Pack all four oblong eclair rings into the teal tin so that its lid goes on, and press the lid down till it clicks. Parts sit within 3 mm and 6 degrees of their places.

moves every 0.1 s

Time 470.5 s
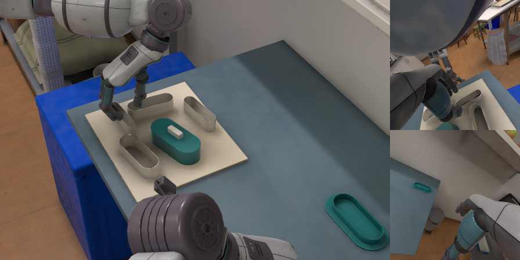C543 R522691367500600500598500520119t521486652i530630654m506630655e460665254 L459734518500600500583500556036t521470653i530414655m506414655e376679546

hold
hold
L499509500e500500500
L498517500499499500500e499497501
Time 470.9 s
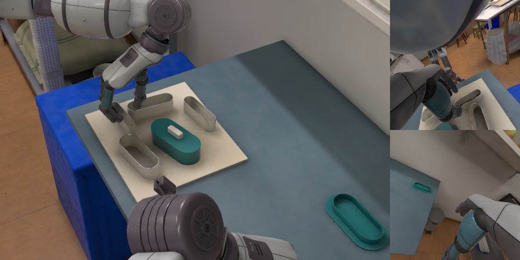C543 R522691367500600500598500520119t521486652i530630654m506630655e460665254 L459737518500600500583500556036t521470653i530414655m506414655e376678546

L498520500e498497501
L499519500
L500516500
L500513500
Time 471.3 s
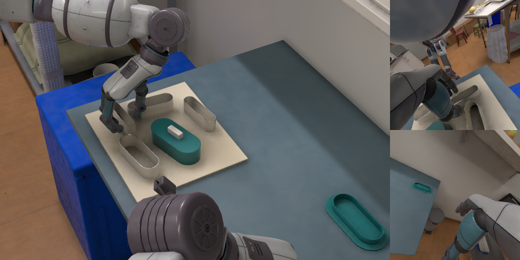C543 R522691367500600500598500520119t521486652i530630654m506630655e460665254 L459744518500600499582501557036t521470653i530414655m506414655e376679546

L500507500
hold
hold
Lt500498500i500502500m500502500
Lt500495500i500505500m500505500
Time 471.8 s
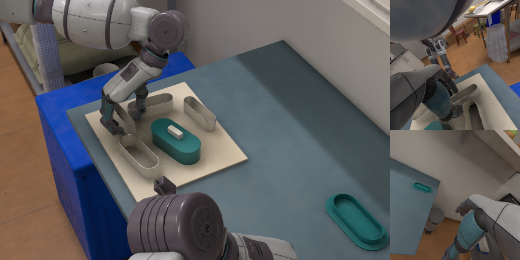C543 R522691367500600500598500520119t521486652i530630654m506630655e460665254 L458745518500600500582500557035t521470653i530414655m506414655e376679546

Li500505500m500505500
Lt500496500i500505500m500506500
Lt500496500i500505500m500506500
Li500505500m500506500
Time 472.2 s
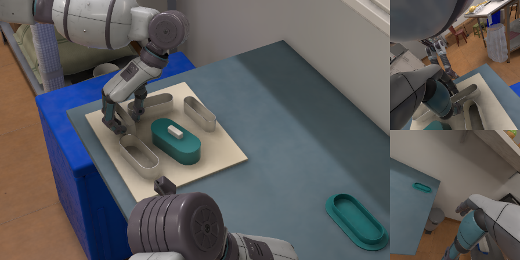C543 R522691367500600500598500520119t521486652i530630654m506630655e460665254 L459745518500600500582500557022t522464653i530421655m506422655e376679546

Lt500496500i500505500m500506500
Lt500501500i500505500m500501500
Lt500499500i500501500m500502499
Lt500495499i500503499m500503499
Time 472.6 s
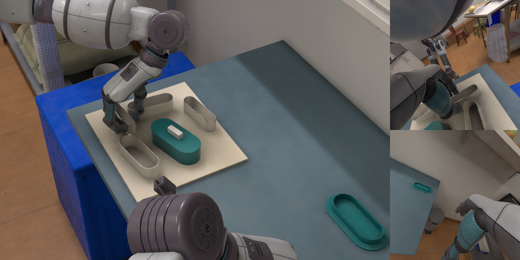C543 R522691367500600500598500520119t521486652i530630654m506630655e460665254 L458745518500600499582500557020t522465654i530424655m506424655e376679546

Lt501489497i500505498m500504498
Lt501487496i500507497m500505498
L500499500
L500491500500499500500t501488497i500507498
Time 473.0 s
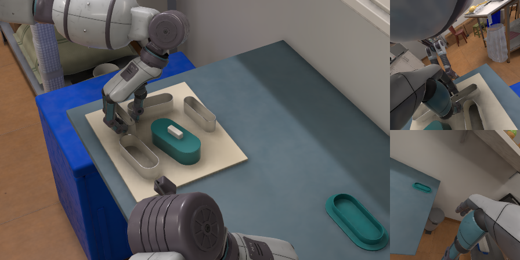C543 R523691367500600500598500520119t521486652i530630654m506630655e460665254 L459745518500600499582500557017t522463653i530425654m506425655e376679546

L501482499500498500500
L504473497500494500500m500505498
L509468495500490500500
L516471492500486500500
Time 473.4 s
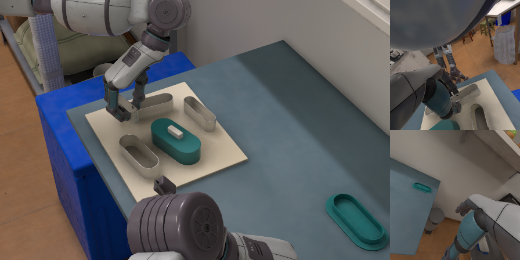C543 R522691367500600500598500520119t521486652i530630654m506630655e460665254 L461733517500600500575500566017t522463653i530425655m506425655e376677547

L522479489500483500500
L525488488500482500500
L526493488499482500500e511497497
L526497488499482500500e513500496
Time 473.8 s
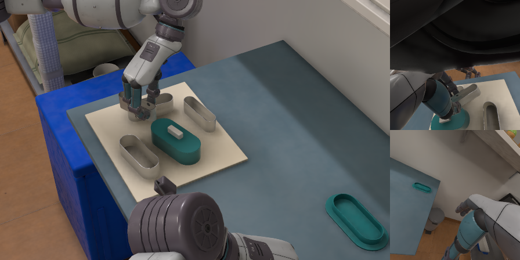C543 R523691367500600500598500520119t521486652i530630654m506630655e460665254 L471728512500600500557500582017t522463653i530425655m505425655e382676545

L526499487500481499500e512503496
L526501486500481499500e510504496
L527500487500482499500e509503496
L527501488500482499500e508501497
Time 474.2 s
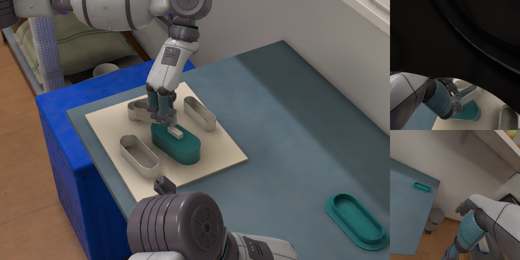C543 R522691367500600500598500520119t521486652i530630654m506630655e460665254 L484728505499600500529500596017t522463653i530425655m505425655e387678543

L526501487500481499500
L526500487499481499500
L527500487499482499500
L527501487500482499500
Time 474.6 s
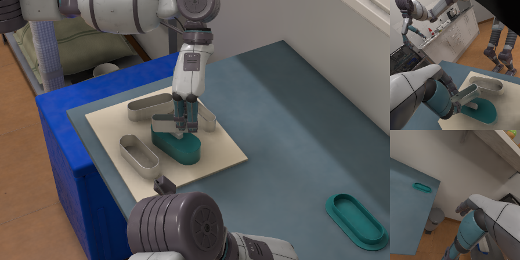C543 R522691367500600500598500520119t521486652i530630654m506630655e460665254 L494728500499600499504501600017t522463653i530425655m505425655e391679541

L526501487501481499500
L526501487500481498500
L526501487500482498500e507500497
L526501487500482499500t500488497i500508497e507498497
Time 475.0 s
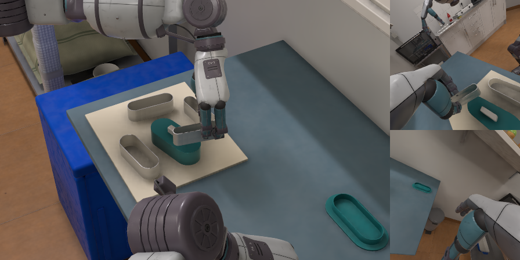C543 R522691367500600500598500520119t521486652i530630654m506630655e460665254 L507728494499600500473500596017t522463653i530425655m505425655e395680540

L527500487500481499500e507499497
L527500486500481499500e508500496
L526500486500482498500e508500496
L526501487501482498500e508499496
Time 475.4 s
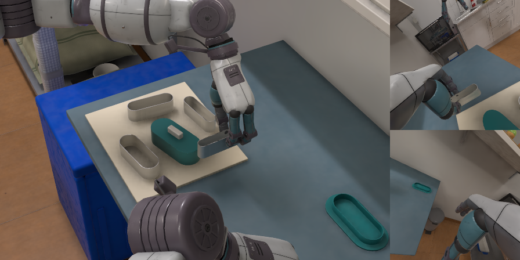C543 R523691367500600500598500520119t521486652i530630654m506630655e460665254 L519728488499600500447500585017t522463653i530425654m505425655e400679537

L526501487501482499500
L527500486500482499500
L527500487500481499500
L527501487500481499500
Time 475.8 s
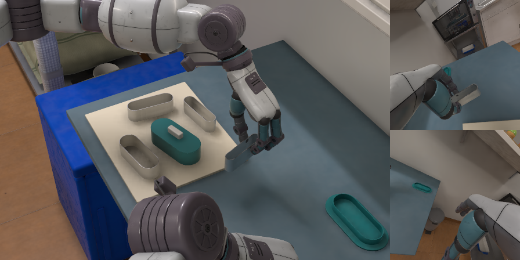C543 R523691367500600500598500520119t521486652i530630654m506630655e460665254 L531728482499600500426499567017t522463653i530425654m505425655e405679534

L526500487501482499500
L526501487501482499500e516495491
L527500486501481498500e517494490
L527500486501481498500e519496488
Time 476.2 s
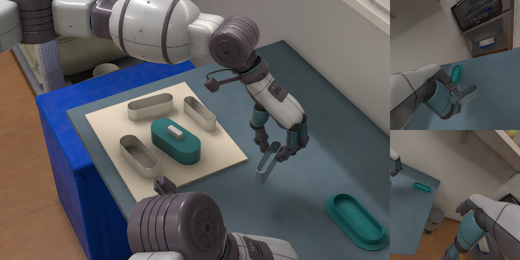C543 R522691367500600500598500520119t521486652i530630654m506630655e460665254 L543728476499600500410499543017t522463653i530425654m505425655e413677530

L527500487501482499500e520497486
L527501487501482499500e521498484
L527501487501481499500e521498483
L526501487501481499500e523498481
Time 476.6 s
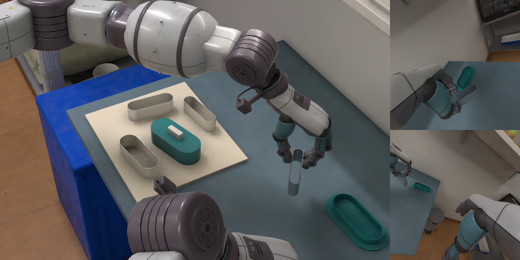C543 R522691367500600500598500520119t521486652i530630654m506630655e460665254 L554729470499600500401499517017t522463653i530425654m505425655e423676523

L526501487501482499500e524498479
L527500486501482499500
L527501486501481500500
L527502487501481500500
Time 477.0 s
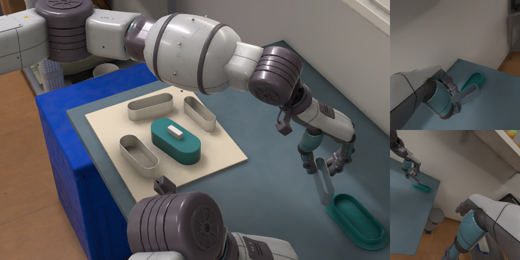C543 R522691367500600500598500520119t521486652i530630654m506630655e460665254 L566729464499600499401499489017t522463653i530425654m505425655e434675512

L526504487501482499500
L525507487501482499500
L524511488501482500500
L521516490502484500500e522500467
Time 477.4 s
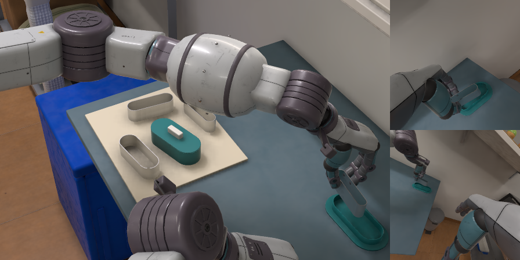C543 R522691367500600500598500520119t521486652i530630654m506630655e460665254 L577732459499600499407498463017t522463653i530425654m505425655e445676498

L516520492502487499500
L511519495501490499500
L506517497501493500500
L503509499
